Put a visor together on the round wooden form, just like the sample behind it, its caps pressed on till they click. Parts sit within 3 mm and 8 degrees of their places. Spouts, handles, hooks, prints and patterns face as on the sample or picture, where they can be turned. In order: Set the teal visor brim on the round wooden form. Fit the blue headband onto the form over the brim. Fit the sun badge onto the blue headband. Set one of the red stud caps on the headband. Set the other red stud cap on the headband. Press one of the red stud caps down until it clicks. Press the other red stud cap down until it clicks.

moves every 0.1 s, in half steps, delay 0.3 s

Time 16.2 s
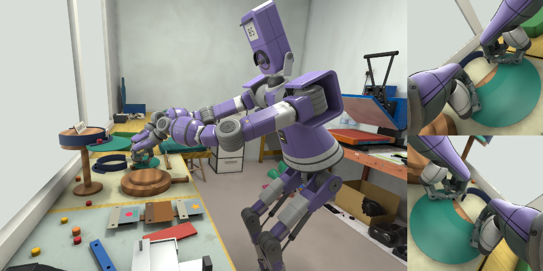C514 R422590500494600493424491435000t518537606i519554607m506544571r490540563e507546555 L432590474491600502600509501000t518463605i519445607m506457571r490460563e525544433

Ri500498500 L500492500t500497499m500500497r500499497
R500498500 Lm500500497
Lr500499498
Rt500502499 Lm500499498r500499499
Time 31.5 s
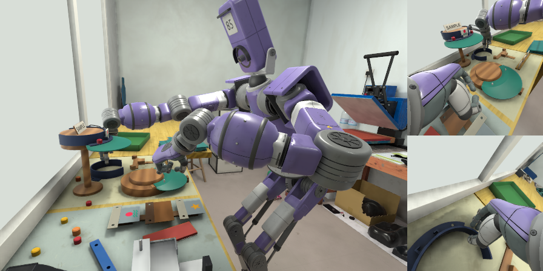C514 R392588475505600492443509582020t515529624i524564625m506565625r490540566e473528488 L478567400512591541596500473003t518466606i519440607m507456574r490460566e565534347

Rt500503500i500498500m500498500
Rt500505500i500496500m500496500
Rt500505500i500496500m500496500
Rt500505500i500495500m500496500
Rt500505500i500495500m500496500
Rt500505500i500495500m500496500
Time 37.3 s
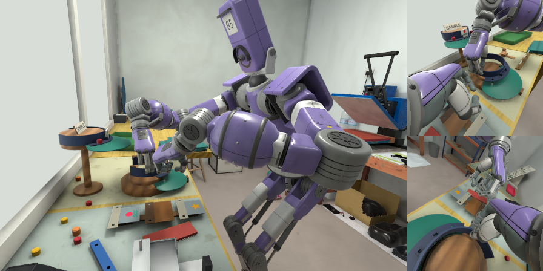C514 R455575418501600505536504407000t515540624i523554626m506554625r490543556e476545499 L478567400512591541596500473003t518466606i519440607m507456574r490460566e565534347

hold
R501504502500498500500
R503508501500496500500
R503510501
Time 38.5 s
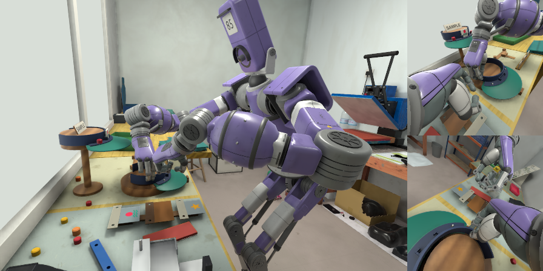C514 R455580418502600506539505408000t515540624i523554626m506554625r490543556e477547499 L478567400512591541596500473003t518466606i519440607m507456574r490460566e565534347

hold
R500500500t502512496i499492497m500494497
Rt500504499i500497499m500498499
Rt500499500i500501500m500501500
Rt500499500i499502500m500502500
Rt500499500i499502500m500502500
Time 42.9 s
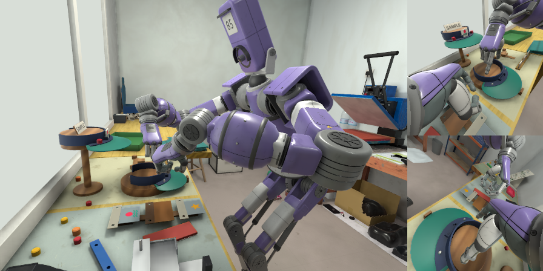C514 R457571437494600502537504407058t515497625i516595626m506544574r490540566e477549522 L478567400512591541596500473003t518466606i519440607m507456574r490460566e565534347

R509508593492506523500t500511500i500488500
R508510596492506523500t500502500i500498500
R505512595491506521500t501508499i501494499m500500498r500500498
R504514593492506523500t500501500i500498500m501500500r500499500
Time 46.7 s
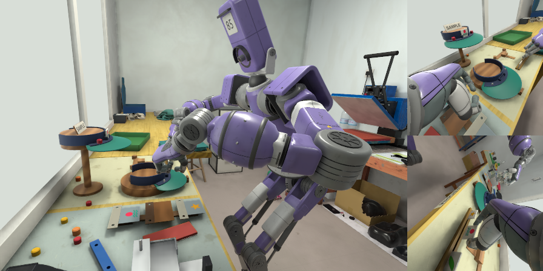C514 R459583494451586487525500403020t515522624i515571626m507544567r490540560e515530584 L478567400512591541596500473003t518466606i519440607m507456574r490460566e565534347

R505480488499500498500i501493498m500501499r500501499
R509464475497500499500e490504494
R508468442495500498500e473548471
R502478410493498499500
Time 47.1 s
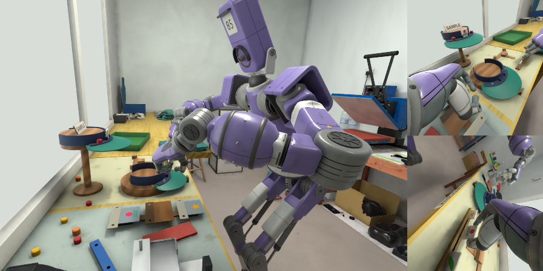C514 R459582494451586487525500403020t515522624i515571626m507544565r490541559e514530583 L478567400512591541596500473003t518466606i519440607m507456574r490460566e565534347

R503484394493498499500
R509486393495500498500
R516486394495500498500
R523484395493500499500
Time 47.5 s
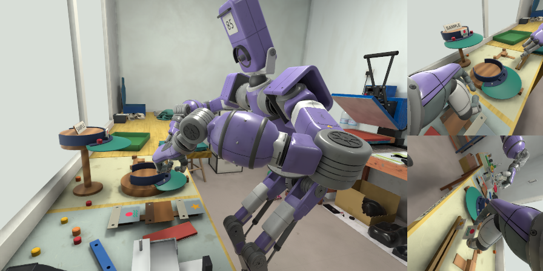C514 R460576479452586483526496403021t515522624i515571625m506545564r490542558e506546572 L478567400512591540596500473003t518466606i519440607m507456574r490460566e565534347

R525486403493500499500
R526488409493498499500
R518496427
R510504442497500499500
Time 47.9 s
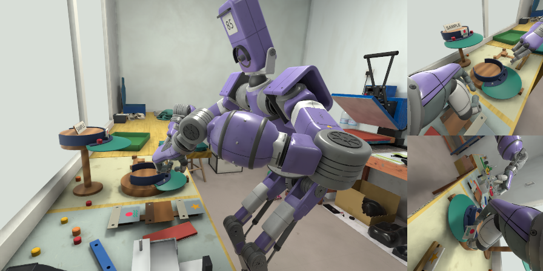C514 R465573453453586479526491404021t515522624i515571625m506545564r490542558e496559552 L478567400512591540596500473003t518466606i519440607m507456574r490460566e565534347

R503512462497500499500
R498516479
R498512492
R501504497
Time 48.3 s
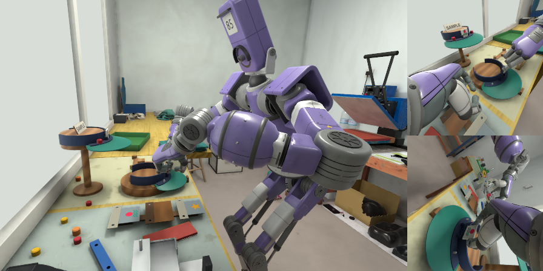C514 R467573441454586477526488404021t515522624i515571625m506545564r490542558e493564540 L478567400512591540596500473003t518466606i519440607m507456574r490460566e565534347

hold
hold
R499506498503502501500
R499512498504504500500
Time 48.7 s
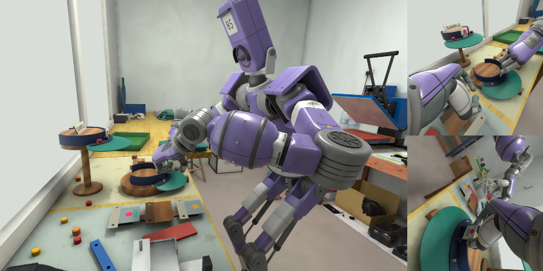C514 R467574439454585477526488404021t515522624i515571625m506545564r490542558e493565539 L478567400512591541596500473003t518466606i519440607m507456574r490460566e565534347

R499512498
R500510500
R501506502
R499504503503500501500
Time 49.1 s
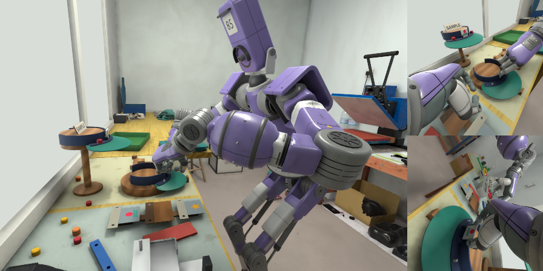C514 R467576439453586479524490404021t515522624i515571625m506545564r490542558e494565538 L478567400512591541596500473003t518466606i519440607m507456574r490460566e565534347

R500504500508500502500
R501502497512500505500
R501504497513500502500
R501506497510500502500
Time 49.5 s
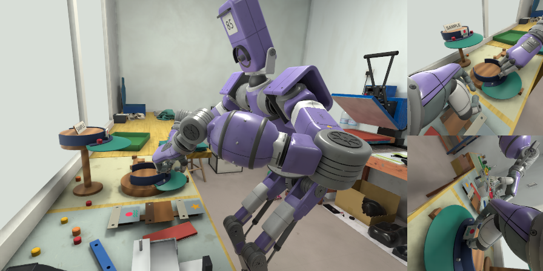C514 R467578439452586482525494403021t515522624i515571625m506545564r490542558e493565537 L478567400512591541596500473003t518466606i519440607m507456574r490460566e565534347

R501508497505500502500
R501508497503500501500
hold
R500504500
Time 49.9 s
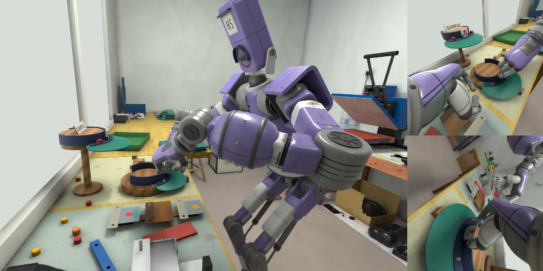C514 R467579439451586487525500403021t515522624i515571625m506545564r490542558e492565534 L478567400512591541596500473003t518466606i519440607m507456574r490460566e565534347

hold
hold
Rt501506499i501495499
Rt500502500i500498500
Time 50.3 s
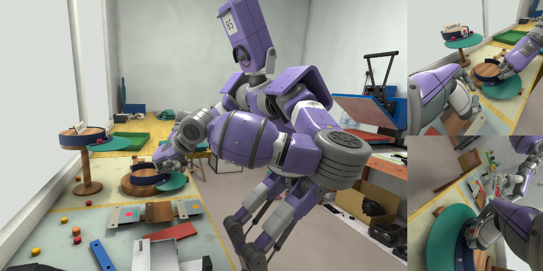C514 R467580438451586488525500403021t515522624i515571625m506545564r490542558e492565534 L478567400512591541596500473003t518466606i519440607m507456574r490460566e565534347

Rt500499500i500501500
Rt500498500i500501500
Rt500498500i500502500
Rt500498500i500502500
Rt500497500i500504500
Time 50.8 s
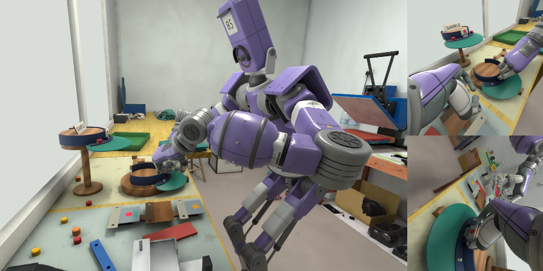C514 R467580438451586488525500403023t515520624i515572625m506545564r490542558e492565534 L478567400512591541596500473003t518466606i519440607m507456574r490460566e565534347

Rt500497500m500499504r500499504
Rm500499507r500499505
Rm500499507r500499506
R500496500m500500505r500499504
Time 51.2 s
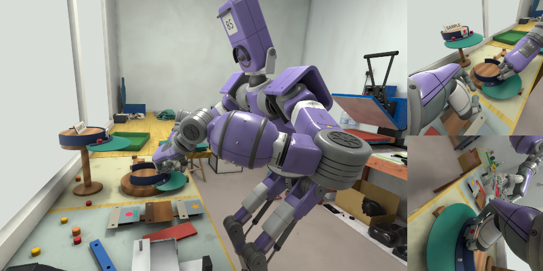C514 R467580438451586488525500403027t515518624i515576625m506544565r490542559e492565534 L478567400512591541596500473003t518466606i519440607m507456574r490460566e565534347

R500484500m500500503r500499503
R500472500
R500468500m500500501r500500501
R500472500
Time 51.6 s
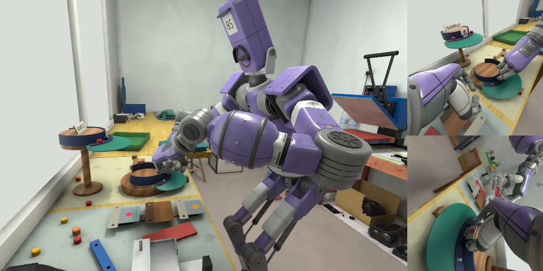C514 R467578438451586488525500403028t515517624i515576625m506543573r490540565e491565534 L478567400512591541596500473003t518466606i519440607m507456574r490460566e565534347

R500482500
hold
hold
hold
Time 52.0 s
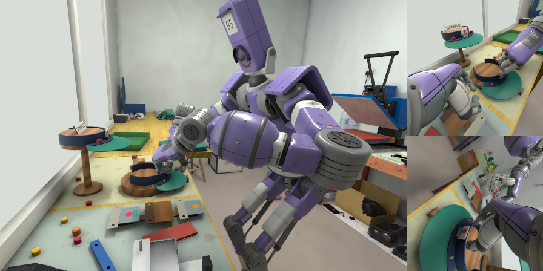C514 R467573439451586488525500403028t515517624i515576625m506543574r490540566e489562533 L478567400512591541596500473003t518466606i519440607m507456574r490460566e565534347

Lt500501501i499499503
Lt500507508i497490511
Lt500522517i496473518
Lt500536516i497463513
Lt499535508i500469504
Lt498525500i501482498
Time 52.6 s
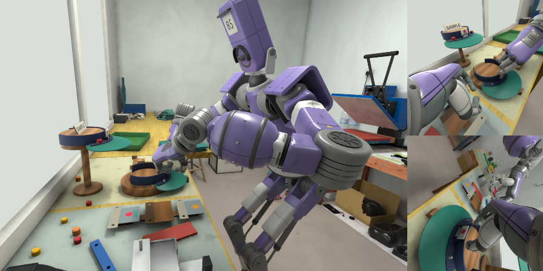C514 R467573439451586488525500403028t515517624i515576625m506543574r490540566e489562533 L478567400512591541596500473027t518480620i515420624m507456574r490460566e565534347

Lt498512498i501492498
hold
hold
hold
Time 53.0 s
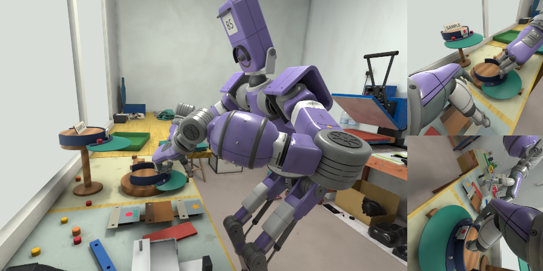C514 R467573439451586488525500403028t515517624i515576625m506543574r490540566e489562533 L478567400512591541596500473070t516511623i515395624m507456574r490460566e565534347

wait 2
R497492511501504497500 L488500490t500490502i500512502
R493484524501510493500 L478502480t500484502i500517502
R489486531502518483500 L466508470495496503500t500485501i500516501
R488492533505526475500 L456516464490492503500t500489500i500512500
R488498533503532471500 L451520458487488505500t500491500i500511500
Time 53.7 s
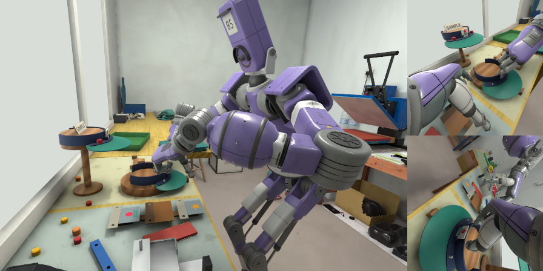C514 R467571440452587489522500403028t515517624i515576625m506543574r490540566e488562534 L476567399512591541596500473063t516507624i515401625m507456574r490460566e563535348

R487500534502534470500 L449522455485486506500t499488500i499512500
R486500537499534469500 L447522456482486505500t500489500i500512500
R486500537498534467500 L445524457481486503500t500491500i500512500
R486500537497534468500 L444522455482486505500t500492500i500506500
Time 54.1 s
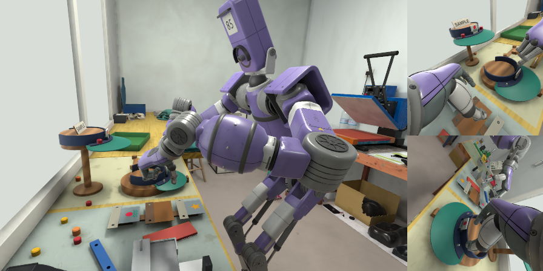C514 R465570448468595499502500400028t515517624i515576625m506543574r490540566e488560536 L467570390507594534598501480039t516491625i515419626m507456574r490460566e557537349

R486500537493534470500 L446520454482486505500i500502500
R487500539491534471500 L446518454481486503500t500497499i500506499m500500499r500500499
R487500539489534472500 L447516456483486502500i500502500m500500501r500500501
R488500541487534471500 L444516455483486502500t500498500e459496517
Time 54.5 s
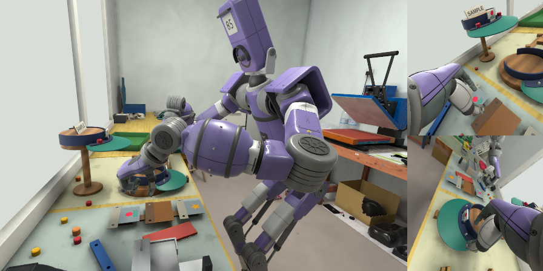C514 R463570456493600502476500403028t515517624i515576625m506543574r490540566e490561540 L454576380501597523599501490021t515480625i515431626m507456574r490460566e549539353

R488500541485534472500 L443516453481486503500t500494499i500503499m500500499r500500499
R489498542485534472500 L444514455481486503500t500499500i500499500m499500500r501500500
R489496540484532474500e531512529 L450514461483488502500t500498500i500499500
R489492540483530477500 L457514466489492501500m500500501r500500501
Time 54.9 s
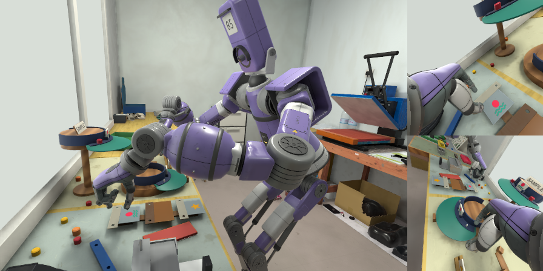C514 R461570465514599492452499412028t515517624i515576625m506543574r490540566e495562547 L442579369498599510600502500017t515477624i515433625m507456574r490460566e540538357

R491492539483526482500 L466512470494496501500
R494490535490516490500 L474512477
R495488530495508496500 L483514484
R497492515 L491510491
